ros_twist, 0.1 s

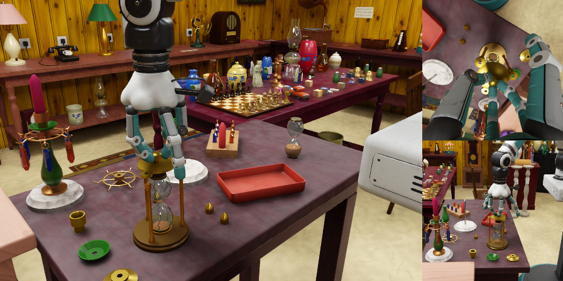R 482 328 179, 0 0 -100, 45 89 0, 13, tips 0 -14 146, 89 -29 145, 9 13 146, -8 12 146, -89 -29 145. Camera -24 628 433, 71 -60 -37, -65 -76 0

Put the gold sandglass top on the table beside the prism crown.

twist: {linear: {x: 0.081, y: 0.019, z: 0.125}, angular: {x: -0.03, y: -0.08, z: -0.43}}
gripper: {position: 0.000}
thumb: {thumb_x: 0.000, thumb_y: 0.000, thumb_z: 0.000}
index: {index_x: 0.000, index_y: 0.000, index_z: 0.000}
middle: {middle_x: 0.000, middle_y: 0.000, middle_z: 0.000}
ring: {ring_x: 0.000, ring_y: 0.000, ring_z: 0.000}
little: {little_x: 0.000, little_y: 0.000, little_z: 0.000}
